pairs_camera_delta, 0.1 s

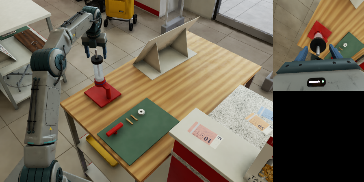R -200 -178 1256, 0 70 72, 99 8 -7, 74. Camera 1044, 0 -71 -71

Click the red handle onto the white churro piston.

position x=+10 y=+6 z=-45 rotation rx=+1.7 ry=-3.3 rz=-5.0 grip=-36
